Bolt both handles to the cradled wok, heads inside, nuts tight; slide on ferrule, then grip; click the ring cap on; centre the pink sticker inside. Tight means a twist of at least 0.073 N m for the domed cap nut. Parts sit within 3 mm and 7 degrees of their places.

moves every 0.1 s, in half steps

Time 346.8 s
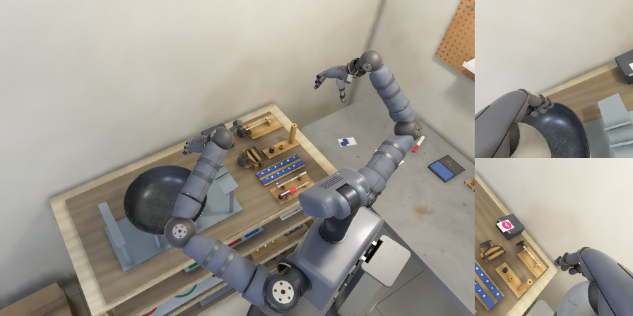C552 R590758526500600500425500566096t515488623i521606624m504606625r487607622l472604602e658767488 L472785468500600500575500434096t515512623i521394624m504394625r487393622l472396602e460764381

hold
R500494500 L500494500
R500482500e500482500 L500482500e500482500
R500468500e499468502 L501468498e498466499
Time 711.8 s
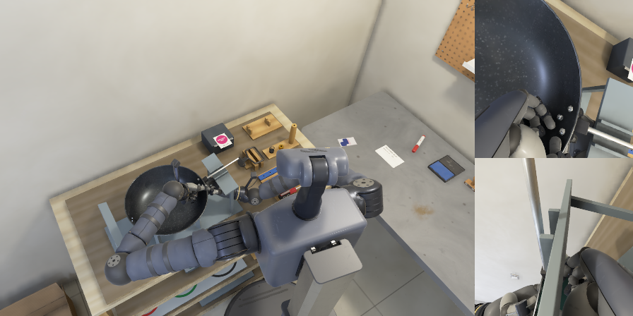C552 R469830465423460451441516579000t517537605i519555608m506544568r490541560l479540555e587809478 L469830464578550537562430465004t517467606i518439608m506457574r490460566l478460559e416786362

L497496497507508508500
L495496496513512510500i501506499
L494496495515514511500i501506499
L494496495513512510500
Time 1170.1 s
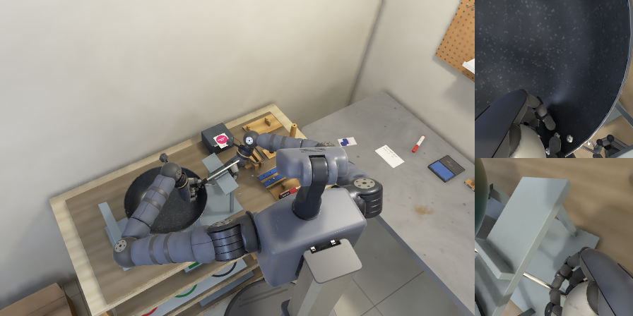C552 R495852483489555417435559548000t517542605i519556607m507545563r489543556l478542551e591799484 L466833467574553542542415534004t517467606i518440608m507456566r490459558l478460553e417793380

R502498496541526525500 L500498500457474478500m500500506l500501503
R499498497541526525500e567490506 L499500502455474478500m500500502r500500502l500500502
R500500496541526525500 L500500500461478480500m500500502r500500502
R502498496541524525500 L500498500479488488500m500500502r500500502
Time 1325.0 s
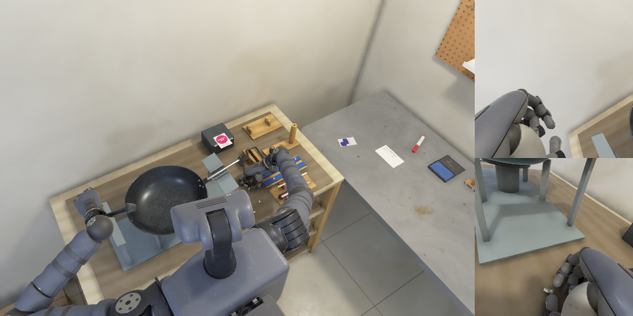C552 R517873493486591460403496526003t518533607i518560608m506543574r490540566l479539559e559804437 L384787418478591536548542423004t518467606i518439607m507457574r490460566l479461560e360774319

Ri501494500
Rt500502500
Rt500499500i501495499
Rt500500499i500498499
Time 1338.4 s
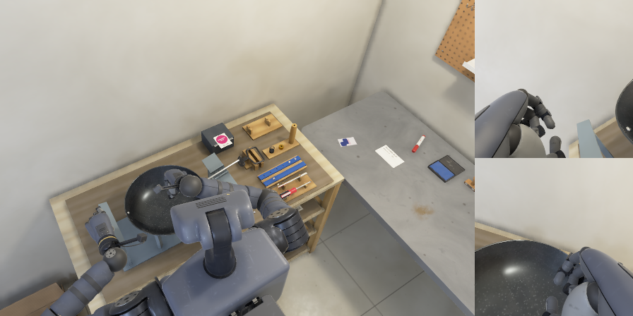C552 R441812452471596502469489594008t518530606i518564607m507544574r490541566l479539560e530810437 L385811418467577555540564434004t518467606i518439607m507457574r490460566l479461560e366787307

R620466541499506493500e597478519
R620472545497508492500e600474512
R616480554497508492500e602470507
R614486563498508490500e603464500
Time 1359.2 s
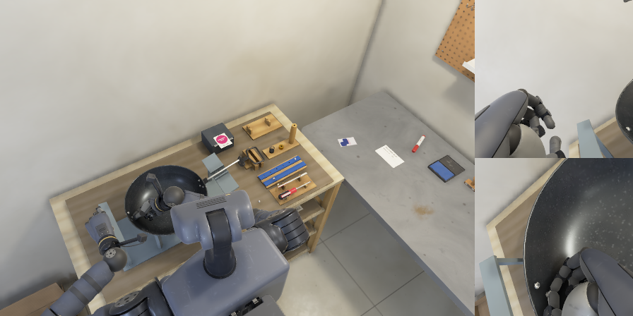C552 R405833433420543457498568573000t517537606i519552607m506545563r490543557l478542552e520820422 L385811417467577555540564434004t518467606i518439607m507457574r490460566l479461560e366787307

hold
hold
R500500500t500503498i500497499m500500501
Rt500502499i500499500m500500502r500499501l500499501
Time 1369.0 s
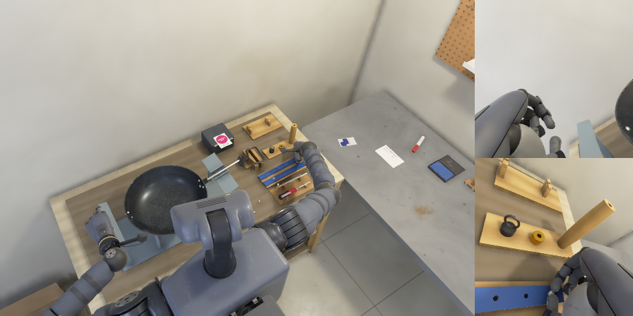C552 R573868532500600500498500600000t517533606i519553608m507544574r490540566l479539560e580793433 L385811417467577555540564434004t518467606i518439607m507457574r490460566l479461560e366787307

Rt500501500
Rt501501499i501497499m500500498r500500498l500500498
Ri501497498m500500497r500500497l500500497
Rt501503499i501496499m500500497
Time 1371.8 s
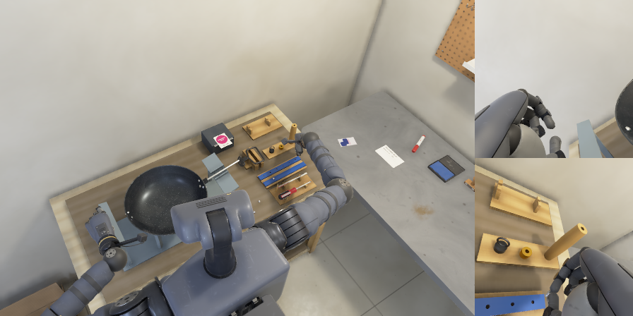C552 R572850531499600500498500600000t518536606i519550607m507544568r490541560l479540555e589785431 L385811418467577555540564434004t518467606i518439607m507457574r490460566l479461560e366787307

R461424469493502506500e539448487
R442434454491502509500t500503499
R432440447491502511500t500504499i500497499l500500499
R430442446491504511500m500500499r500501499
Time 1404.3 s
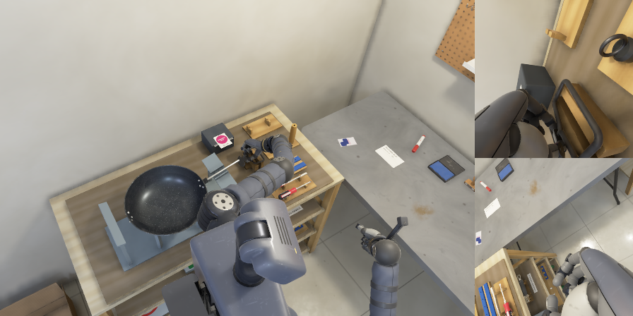C552 R606800405457546578572569499005t518532606i518562608m506543574r490540566l479539560e598807303 L514861528449582475545500410004t515467624i516440625m506457572r490460564l479461558e539779449

Lm500500497r500500497l501499497
Lt505463481i507535480m500500497r500500497l501500497
Lm500500497l500500498
Lt504464482m500500497r500500497l500500498
hold
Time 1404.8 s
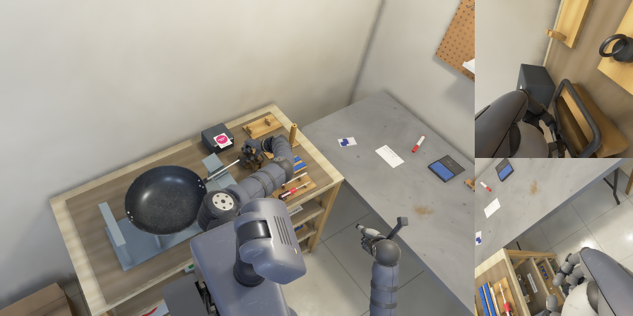C552 R606800405457546578572569499005t518532606i518562608m506543574r490540566l479539560e598807303 L514861528449582475545500410003t515466624i516440625m506456568r490460560l479461554e540779449

L500496500m500500497r500499497l500499498
L500492500
L500480500t505464482m500500497r500499498l500499498
L501464498
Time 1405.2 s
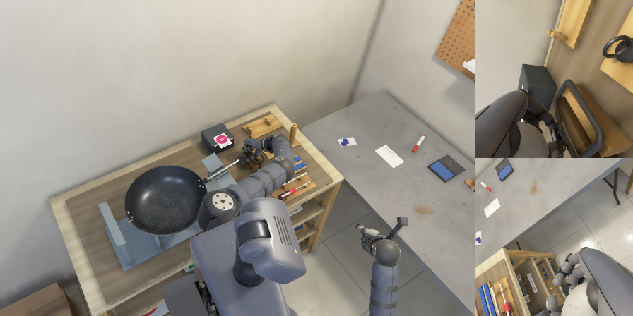C552 R606800405457546578572569499005t518532606i518562608m506543574r490540566l479539560e598807303 L514859528449582475545500410003t515466624i516440625m506456565r490459558l479459552e541777449

L501438503501500503500
L500412509506502505500m500499499r499499499l500499499
L499398532518510513500
L497396565539518524500
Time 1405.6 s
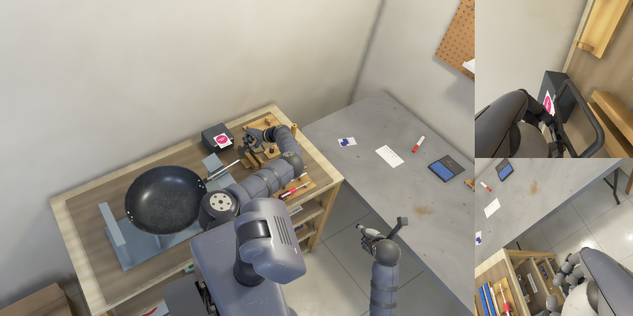C552 R606800405457546578572569499005t518532606i518562608m506543574r490540566l479539560e598807303 L514842531444581482541508409004t515466624i516440625m506456563r490458556l478458551e547768446

L495398588553524533500r500498499
L495402599560528538500
L509406596560534538500
L536410586554542535500
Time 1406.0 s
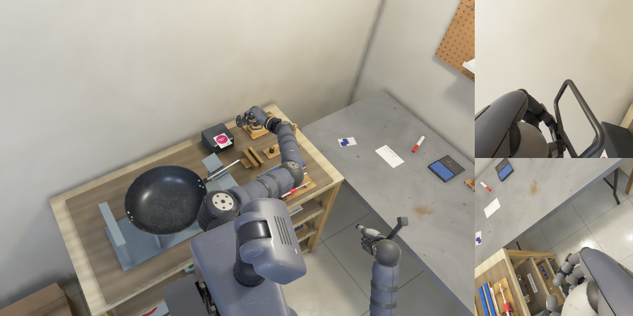C552 R606800405457546578572569499005t518532606i518562608m506543574r490540566l479539560e598807303 L513819553426562526515553417004t515466624i516440625m506455563r490457556l478458551e546779442

L566412573550550531500
L592416563546558529500
L611426550540562527500
L622442535534564526500
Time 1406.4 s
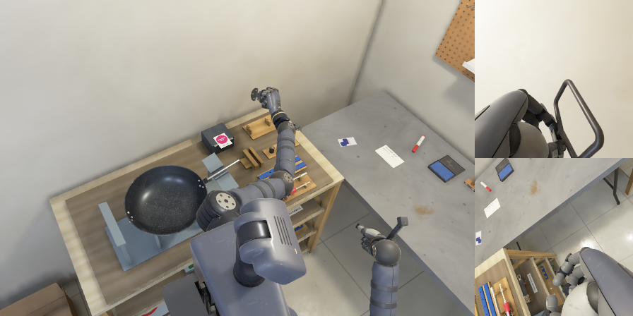C552 R606800405457546578572569499005t518532606i518562608m506543574r490540566l479539560e598807303 L532799569436530571471576442004t515466624i516440625m506455563r490457556l478458551e539791442

L631458520525566527500
L641474504518566528500
L646492487511566529500
L644510473505564533500
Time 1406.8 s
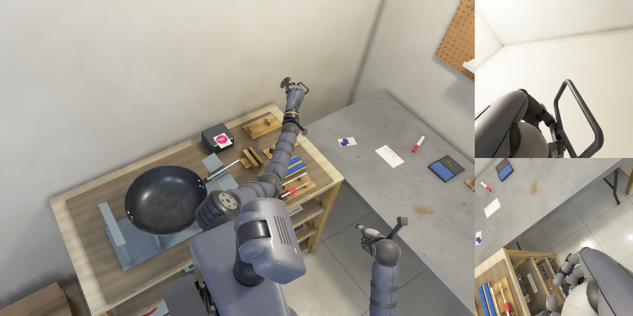C552 R606800405457546578572569499005t518532606i518562608m506543574r490540566l479539560e598807303 L564792571473508596435572476004t515466624i516440625m506455563r490457556l478458551e529798446

L638524461500560535500
L631534454495556535500
L620542447494552537500
L605548442494546537500
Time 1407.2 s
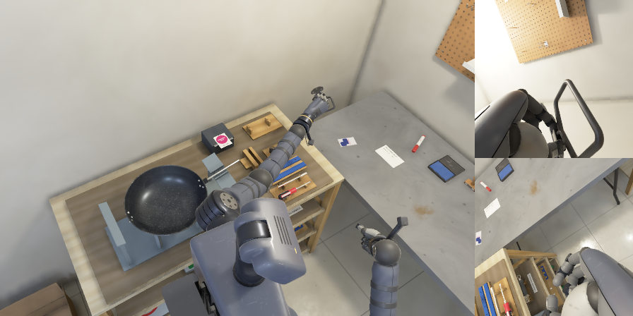C552 R606800405457546578572569499005t518532606i518562608m506543574r490540566l479539560e598807303 L595798562512508599415552506004t515466624i516440625m506455563r490457556l478458551e522797451

L593550439492542538500
L583550437493538541500
L578550434495536541500e504462521
L572546432497534540500e518460515
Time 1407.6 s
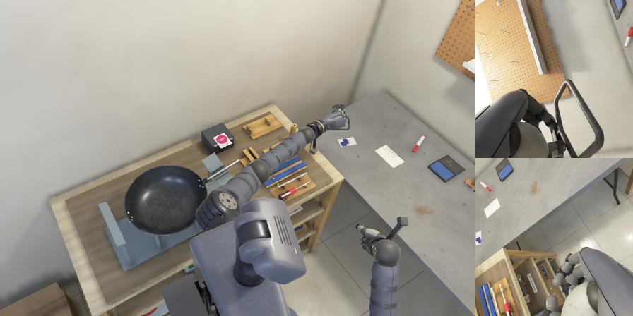C552 R606800405457546578572569499005t518532606i518562608m506543574r490540566l479539560e598807303 L615809547535519592408526530004t515466624i516440625m506455563r490457556l478458551e521791456

L565534433500532539500e518456515
L558524434502528538500
L556518433505528537500
L559506428509530539500
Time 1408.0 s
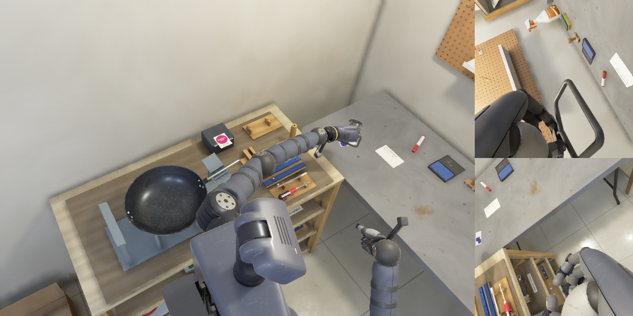C552 R606800405457546578572569499005t518532606i518562608m506543574r490540566l479539560e598807303 L630815532547529583413498550004t515466624i516440625m506455563r490457556l478458551e525781458

L561494422512532541500
L564484412515534540500
L565466395519540541500
L563452379524548544500
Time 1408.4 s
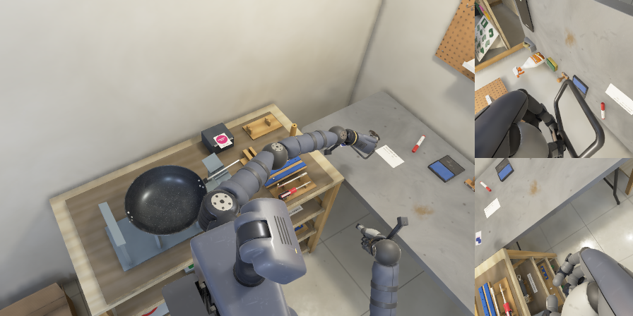C552 R606800405457546578572569499005t518532606i518562608m506543574r490540566l479539560e598807303 L644812513558535573434468568004t515466624i516440625m506455563r490457556l478458551e534767457

L551444372525554542500
L537446365523558541500
L515454364519562541500
L495464366514564541500
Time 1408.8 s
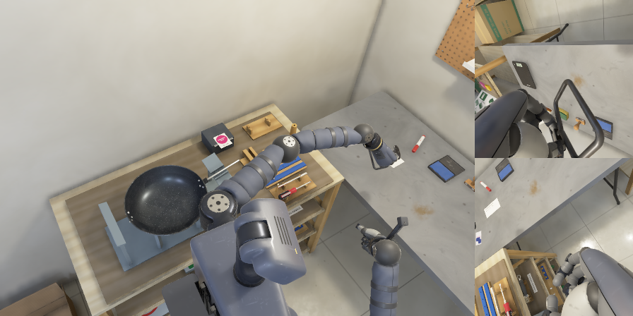C552 R606800405457546578572569499005t518532606i518562608m506543574r490540566l479539560e598807303 L653801484573545552481440578004t515466624i516440625m506455563r490457556l478458551e542753453

L471472375510564542500
L448478382504566544500
L425482394496566544500
L408482402487564543500
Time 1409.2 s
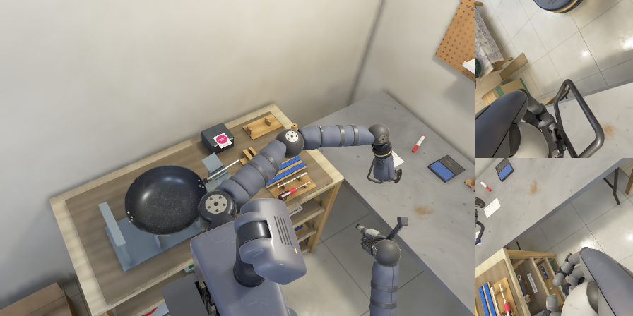C552 R606800405457546578572569499005t518532606i518562608m506543574r490540566l479539560e598807303 L643797457572567518538440570004t515466624i516440625m506455563r490457556l478458551e543745452

L392474414479562541500
L387468425472558538500t506464482
L405470442473546532500
L431478458479532523500
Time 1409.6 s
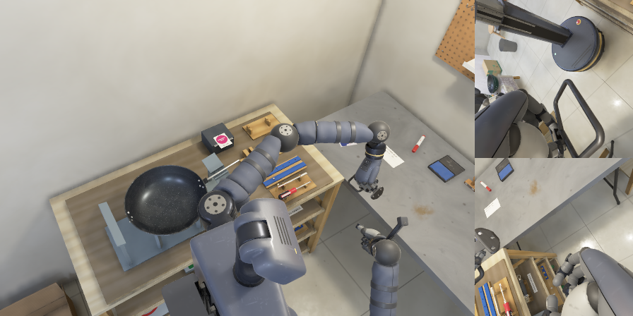C552 R606800405457546578572569499005t518532606i518562608m506543574r490540566l479539560e598807303 L619792440551584481577465554004t515466624i516440625m506455563r490457556l478458551e539742455

L464488477485516513500
hold
hold
hold
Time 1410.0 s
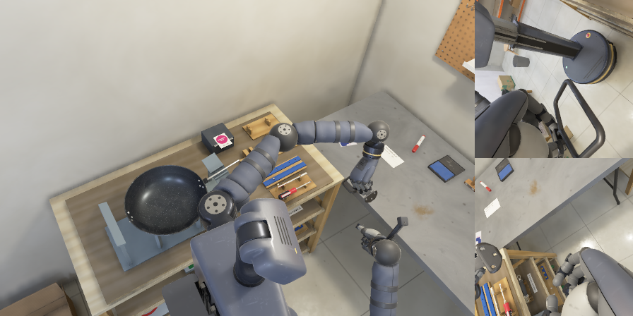C552 R606800405457546578572569499005t518532606i518562608m506543574r490540566l479539560e598807303 L615790437545585472582473550004t516466624i516440625m506455563r490457556l478458551e538743455

hold
hold
L499500497
L500500496
L499500497
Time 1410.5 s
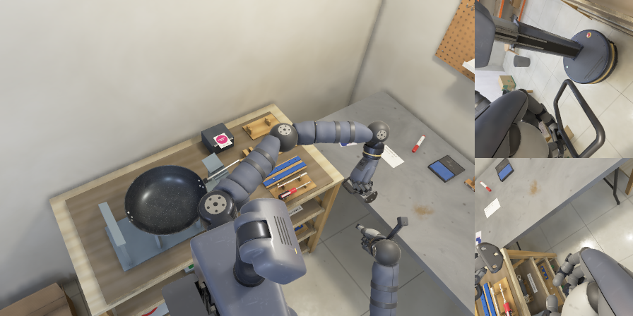C552 R606800405457546578572569499005t518532606i518562608m506543574r490540566l479539560e598807303 L615791437545585472582473550004t516466624i516440625m506455563r490457556l478458551e538743455

hold
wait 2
B500500501
B500500506
B500500513
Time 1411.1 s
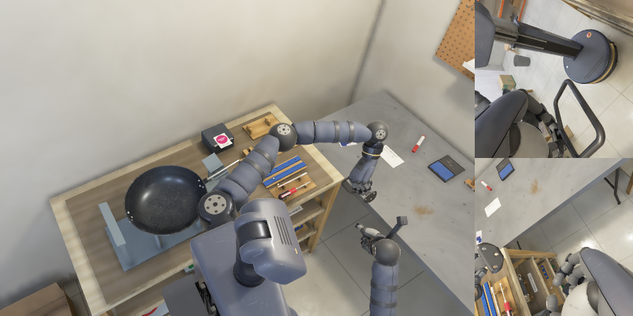C552 R605800406456546578572569500005t518532606i518562608m506543574r490540566l479539560e598807303 L614791438545585473582473551004t516466624i516440625m506455563r490457556l478458551e537743456

B500500521
B500500527
R497500503 L497498503e500492500 B500500533
B500500539
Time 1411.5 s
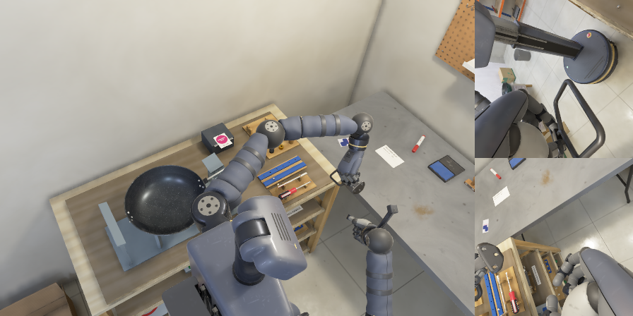C552 R598800415450546573572569506005t518532606i518562608m506543574r490540566l479539560e600807311 L604791448547585477577473558004t516466624i516440625m506455563r490457556l478458551e528742458

B500500544
B500500550
B500500555
L497500501 B500500560
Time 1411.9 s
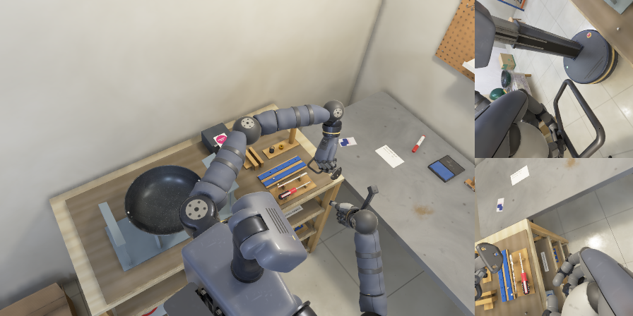C552 R584800430439546565570569517005t518532606i518562608m506543574r490540566l479539560e602807327 L585791463551585484567473569004t516466624i516440625m506455563r490457556l478458551e509742462

B500500564
R497498501 B500500569
L498498499 B500500572
B500500575
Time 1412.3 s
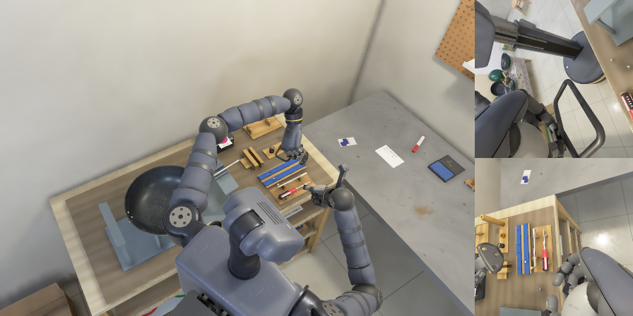C552 R562800447427546550565569531005t518532606i518562608m506543574r490540566l479539560e601807349 L555791479553585495551473582004t516466624i516440625m506455563r490457556l478458551e482742461

B500500578
B500500581
L498498499 B500500583
B500500584
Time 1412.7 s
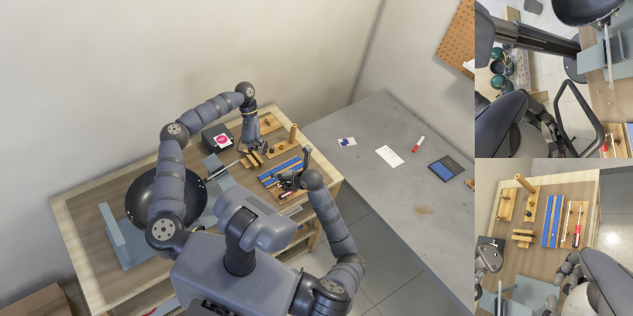C552 R532800459417546531555569546005t518532606i518562608m506543574r490540566l479539560e594807373 L517791489552585508529473592004t516466624i516440625m506455563r490457556l478458551e451742454

B500500585
B500500585
B500500585
B500500584
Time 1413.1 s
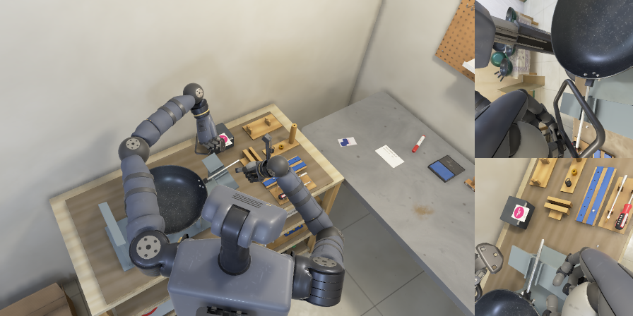C552 R498800464412546509542569559005t518532606i518562608m506543574r490540566l479539560e580807397 L477791489549585521505473596004t516466624i516440625m506455563r490457556l478458551e421742438

B500500583
B500500581
B500500578
B500500576
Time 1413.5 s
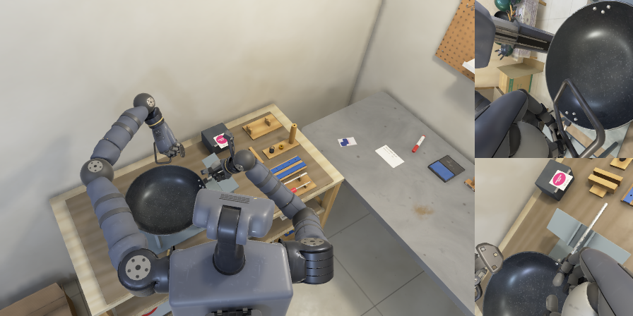C552 R466800460412546487526569567005t518532606i518562608m506543574r490540566l479539560e562807415 L440791479542585532481473594004t516466624i516440625m506455563r490457556l478458551e398742417

B500500573
B500500569
B500500564
B500500560
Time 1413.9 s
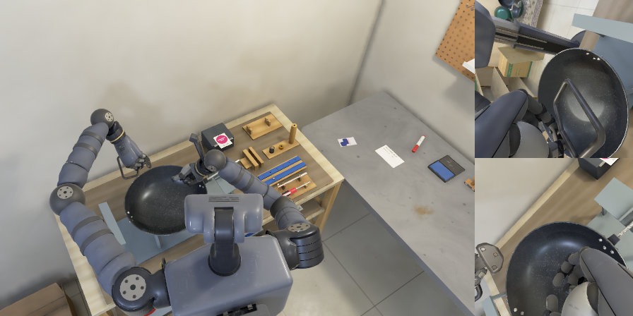C552 R441800451417546469512569571005t518532606i518562608m506543574r490540566l479539560e543807427 L411791465535585540462473589004t516466624i516440625m506455563r490457556l478458551e382742394

B500500555
L502500501 B500500550
R502500501 B500500545
L504498502 B500500539
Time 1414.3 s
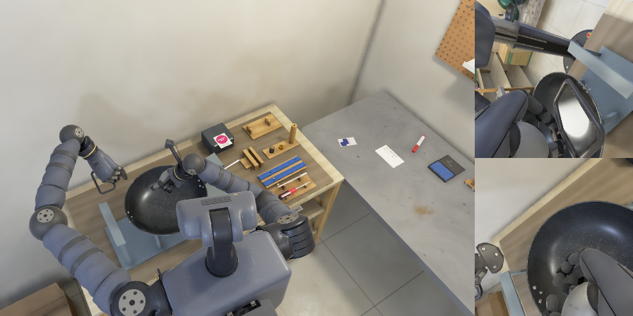C552 R424800442422546457501569572005t518532606i518562608m506543574r490540566l479539560e528807433 L392791451528585545450473582004t516466624i516440625m506455563r490457556l478458551e374742376

B500500533
R504500502 B500500527
B500500520
L502500501 B500500514
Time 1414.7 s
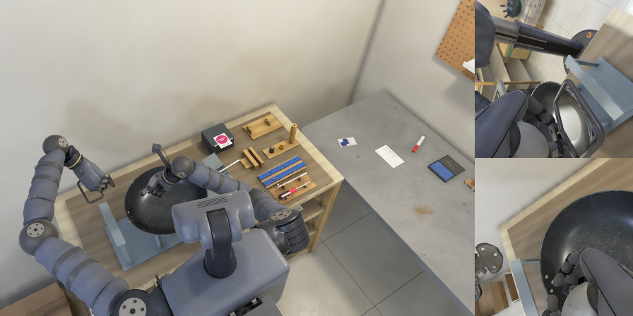C552 R416800436425546452496569572005t518532606i518562608m506543574r490540566l479539560e519807436 L384791443525585547444473578004t516466624i516440625m506455563r490457556l478458551e371742365

B500500507
hold
hold
B500500500
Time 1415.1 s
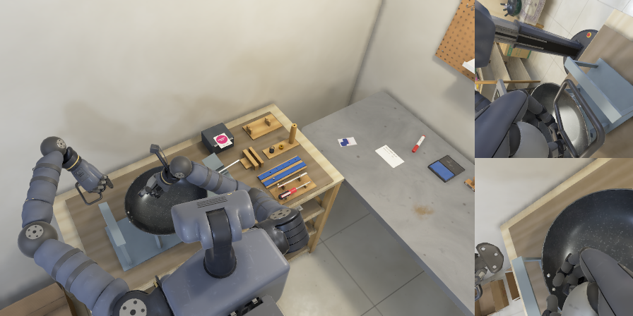C552 R416800436426546451495569572005t518532606i518562608m506543574r490540566l479539560e518807436 L383791442524585547443473578004t516466624i516440625m506455563r490457556l478458551e371742364

Rt500497504i499504506m500500504
Rt500485514i498518515m499502520
Rt501469518i500532517m498522542
Rt500467513i505534510m500555545
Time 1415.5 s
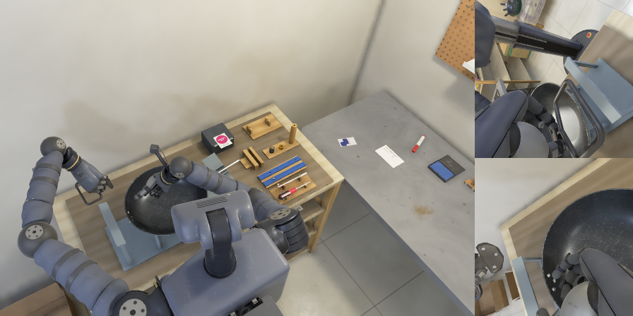C552 R415800436426546451495569572046t519510623i517589626m505553608r490540566l479539560e518807436 L383791442524585547443473578004t516466624i516440625m506455563r490457556l478458551e371742364

Rt498472503i504523501m499554528
Rt497484498i506512498m502540507
Rm501517500
hold
